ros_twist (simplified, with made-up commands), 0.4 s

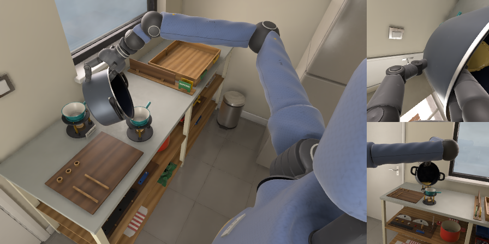R 918 -243 1243, 51 54 -67, -41 -53 -74, 0, tips 0 -10 175, 15 9 179, -15 9 178. Base. Camera 178 181 1825, 36 -59 -72, -80 -59 8

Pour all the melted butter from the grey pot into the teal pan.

twist: {linear: {x: 0.000, y: 0.000, z: 0.000}, angular: {x: 0.00, y: 0.00, z: 0.00}}
gripper: {position: 0.000}
thumb: {thumb_x: 0.000, thumb_y: 0.000, thumb_z: 0.000}
index: {index_x: 0.000, index_y: 0.000, index_z: 0.000}
middle: {middle_x: 0.000, middle_y: 0.000, middle_z: 0.000}
cmd_vel: {linear: {x: 0.000, y: 0.000}, angular: {z: 0.000}}
